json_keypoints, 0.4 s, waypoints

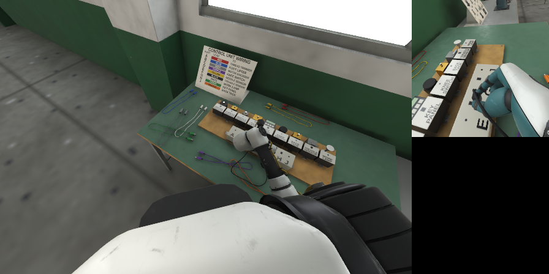R 338 -418 124, 47 -52 -71, -75 -66 -2, 2, tips 14 34 125, 16 58 126, 7 45 63, -10 43 56, -22 42 51. Base. Head -12 57. Camera 59 -19 762, 52 -11 -84, -21 -98 0
{"arm": {"points": [281.5, -355.7, 209.3, 346.5, -410.7, 124.0, 329.9, -425.3, 123.6], "thumb": [14.3, 34.4, 124.8], "index": [15.8, 58.2, 126.0], "middle": [6.6, 44.8, 62.8], "ring": [-10.0, 43.2, 55.8], "little": [-21.9, 41.9, 51.1]}, "base": [0.0, 0.0, 0.000], "head": [-0.215, 1.002]}

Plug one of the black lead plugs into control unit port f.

{"arm": {"points": [279.4, -352.5, 197.4, 340.5, -408.4, 110.0, 325.0, -421.1, 109.6], "thumb": [16.0, 46.7, 121.4], "index": [17.1, 46.5, 122.0], "middle": [6.6, 44.9, 62.8], "ring": [-10.1, 43.5, 55.6], "little": [-21.2, 41.0, 51.1]}, "base": [-0.1, -0.7, 0.001]}
